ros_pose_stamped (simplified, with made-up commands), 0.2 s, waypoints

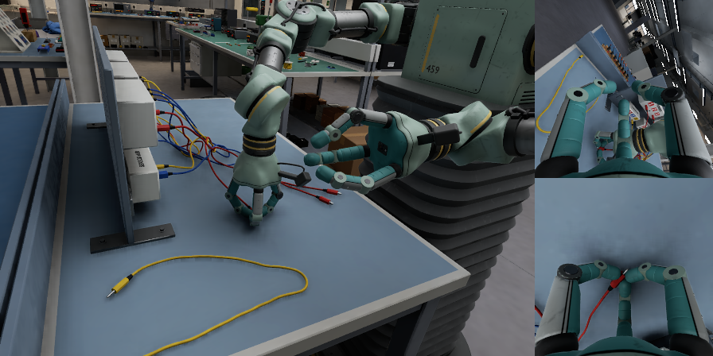R 569 13 -1, 0 0 -100, 98 19 0, 7, tips 0 -14 131, 8 7 130, -9 7 130. L 569 198 214, 98 -14 -10, 10 -1 99, 27, tips 0 21 147, 18 -11 147, -19 -11 147. Base. Camera 818 523 384, -42 -79 -46, -90 43 8
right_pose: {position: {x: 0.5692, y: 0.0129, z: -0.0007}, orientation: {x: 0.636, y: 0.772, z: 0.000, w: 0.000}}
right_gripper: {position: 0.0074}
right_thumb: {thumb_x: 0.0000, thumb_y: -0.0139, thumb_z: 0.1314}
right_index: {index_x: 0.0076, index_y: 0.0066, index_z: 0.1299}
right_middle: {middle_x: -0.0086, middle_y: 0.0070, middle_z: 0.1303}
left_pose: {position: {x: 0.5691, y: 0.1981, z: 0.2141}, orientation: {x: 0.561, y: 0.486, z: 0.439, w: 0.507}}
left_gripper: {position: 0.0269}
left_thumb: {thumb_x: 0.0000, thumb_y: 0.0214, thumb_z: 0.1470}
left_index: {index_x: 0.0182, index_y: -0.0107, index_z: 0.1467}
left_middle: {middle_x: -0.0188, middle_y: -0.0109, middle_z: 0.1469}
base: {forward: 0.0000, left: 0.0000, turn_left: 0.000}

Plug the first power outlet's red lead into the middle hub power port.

right_pose: {position: {x: 0.5694, y: 0.0130, z: 0.0007}, orientation: {x: 0.636, y: 0.772, z: 0.000, w: 0.000}}
right_gripper: {position: 0.0000}
right_thumb: {thumb_x: 0.0000, thumb_y: -0.0076, thumb_z: 0.1284}
right_index: {index_x: 0.0065, index_y: 0.0016, index_z: 0.1286}
right_middle: {middle_x: -0.0076, middle_y: 0.0028, middle_z: 0.1291}
left_index: {index_x: 0.0191, index_y: -0.0106, index_z: 0.1472}
left_middle: {middle_x: -0.0192, middle_y: -0.0113, middle_z: 0.1469}
